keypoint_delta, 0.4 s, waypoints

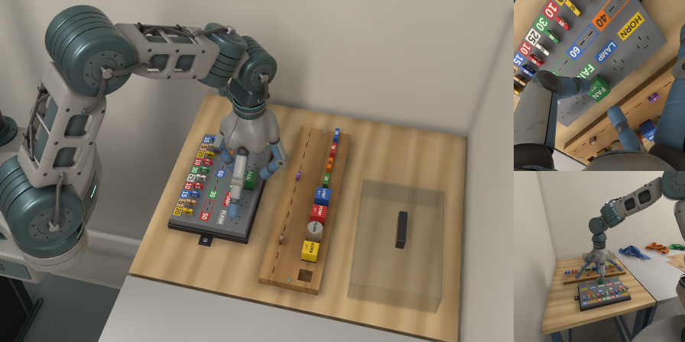R -7 953 842, 0 100 0, 97 0 -25, 40, tips 0 -29 157, 119 0 142, 0 30 157, -121 0 141. Base. Camera 1833, 1 75 66, 100 -1 0

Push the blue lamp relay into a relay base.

R638497467495501501504501499t500500500i504500497m500500500r497500498 B500500500
